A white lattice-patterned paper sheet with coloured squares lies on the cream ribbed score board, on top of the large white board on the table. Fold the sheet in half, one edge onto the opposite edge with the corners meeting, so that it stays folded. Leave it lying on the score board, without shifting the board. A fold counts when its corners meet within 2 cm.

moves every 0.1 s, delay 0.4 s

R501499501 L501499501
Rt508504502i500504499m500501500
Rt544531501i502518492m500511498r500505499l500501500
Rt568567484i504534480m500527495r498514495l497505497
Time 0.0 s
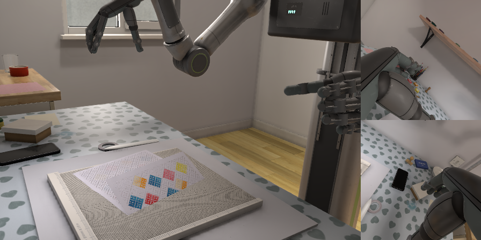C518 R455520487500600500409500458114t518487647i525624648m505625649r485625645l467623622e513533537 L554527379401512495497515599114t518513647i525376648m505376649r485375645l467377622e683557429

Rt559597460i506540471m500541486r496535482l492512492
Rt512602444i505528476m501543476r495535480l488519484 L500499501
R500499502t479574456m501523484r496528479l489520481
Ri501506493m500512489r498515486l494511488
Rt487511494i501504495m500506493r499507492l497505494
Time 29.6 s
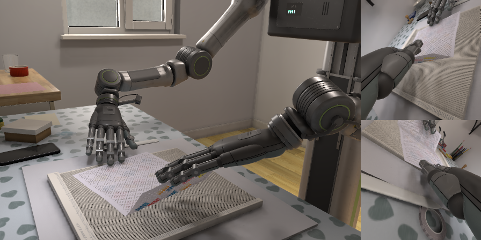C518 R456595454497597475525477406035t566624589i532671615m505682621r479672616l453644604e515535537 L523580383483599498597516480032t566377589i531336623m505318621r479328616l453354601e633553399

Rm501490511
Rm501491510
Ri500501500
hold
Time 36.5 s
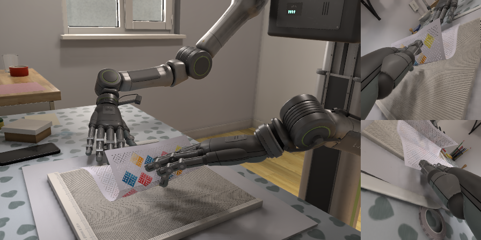C518 R456595454497597475524477406035t566624589i532670615m505683621r479672616l453643605e515535538 L512583394463593502591536480011t567377589i532333620m505363648r479328616l453354601e633560412

Rm501491509
hold
L500499501
hold
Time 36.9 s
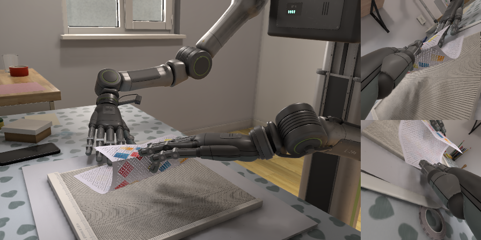C518 R456595454497597475525477406035t566624589i532670615m505683621r479672616l453643605e515535538 L507581399455589504587545480011t567377589i532333620m505363648r479328616l453354601e631561416

L498497504500500498500
L494495508501500495500
L490491512501500492500
L488489514500500489500
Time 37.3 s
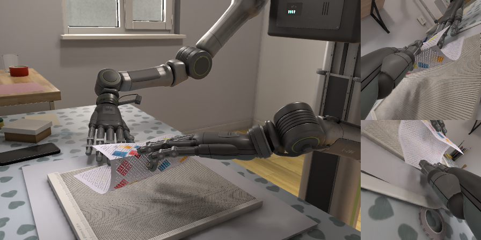C518 R456595454497597475525477406035t566624589i532670615m505682621r479672616l453643605e515535538 L507581399455589504587545480011t567377589i532333620m505363648r479328616l453354601e631561416

L488488514500500486500
L489488514499500483500
L491488512499500483500
L493490509498500485500
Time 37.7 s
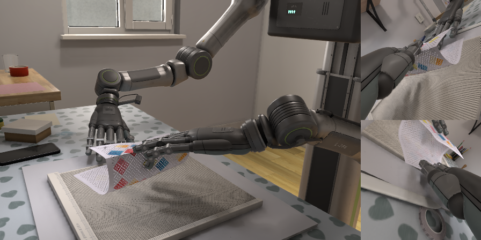C518 R456595454497597475525477406035t566624589i532670615m505682621r479672616l453643605e515535538 L504578403463593505591537481011t567377589i532333620m505363647r479328616l453354601e625561417

L496492506498500489500
hold
hold
L500499501500500499500
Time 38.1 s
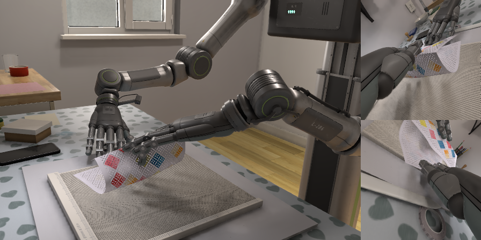C518 R456595454497597475525477406035t566624589i532670615m505682621r479672616l453643605e515535538 L502576406479598504596521481011t567377589i532333620m505363647r479328616l453354601e613558418

hold
hold
hold
Rm501492509 L499494500501500499500
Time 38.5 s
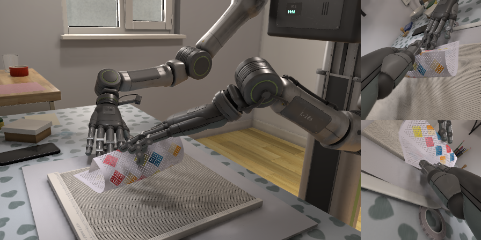C518 R456595454497597475525477406035t566624589i532670615m505682621r479672616l453643605e515535538 L501574406484599503597516481011t567377589i532333620m505363647r479328616l453354601e609558418

L498489500
L495486501502500497500
L493486502502500495500
L491487504502500492500
L490488506501500491500
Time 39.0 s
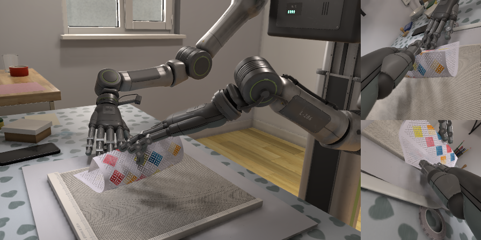C518 R456595454497597475525477406035t566624589i532670615m505683621r479672616l453643605e515535538 L501573406485599504597516481011t567377589i532333620m505363647r479328616l453354601e608557418

L491491506500500491500
L493494506499501492500
L496496504
Rm501491508
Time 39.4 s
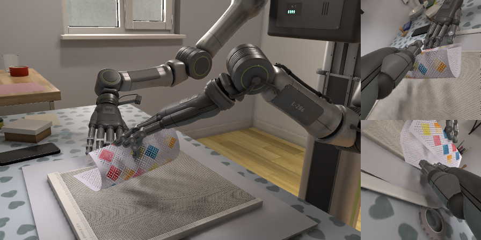C518 R456595454497597475525477406035t566624589i532670615m505683621r479672616l453643605e515535538 L498569408493600506598508481011t567377589i532333620m505363647r479328616l453354601e601554416

hold
hold
Rm501490509
Rm501490510
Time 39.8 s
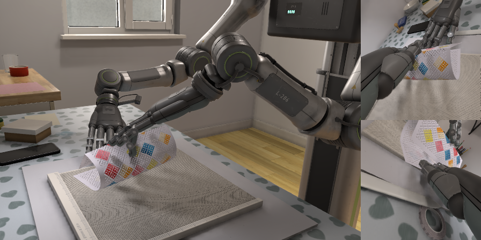C518 R456595454497597475525477406035t566624589i532670615m505683621r479672616l453643605e515535538 L497568409499600505598502480011t567377589i532333620m505363647r479328616l453354601e595551416

hold
L498499502500500499500
Rm501490511 L494496506
L490494509499500496500
L489493510497500493500
Rm501491509 L490493509494500489500
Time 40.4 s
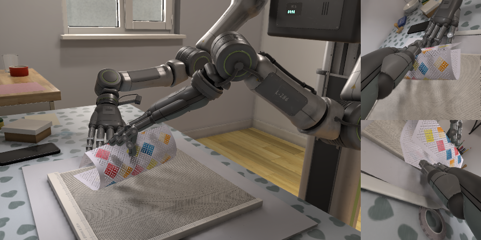C518 R456595454497597475525477406035t566624589i532670615m505682621r479672616l453643605e515535537 L497567409499600505598502480011t567377589i532333620m505363647r479328616l453354601e595551416

L493493506492501485500
L496494503490501483500
L499496500490500481500i500497496
L501498498490500482500
